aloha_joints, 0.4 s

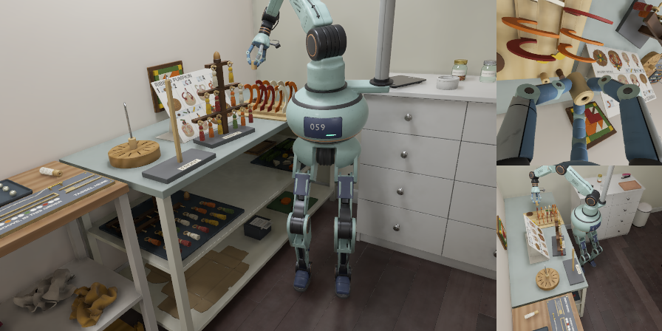R joints 148 51 76 32 77 -129, -423 -396 1010, 44 -27 -86, 72 -46 51, 25, tips 0 -20 146, 18 10 146, -17 10 146. Torso joints 288. Base. Camera 1442 134 1283, -87 -28 -40, -28 96 -7
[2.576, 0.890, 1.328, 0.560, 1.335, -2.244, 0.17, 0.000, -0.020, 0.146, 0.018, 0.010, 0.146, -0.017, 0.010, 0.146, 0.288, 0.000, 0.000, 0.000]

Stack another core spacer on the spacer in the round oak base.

[2.434, 0.702, 1.563, 0.633, 1.208, -2.137, 0.07, 0.000, -0.009, 0.141, 0.003, 0.003, 0.138, -0.002, 0.001, 0.138, 0.288, 0.000, 0.000, 0.000]
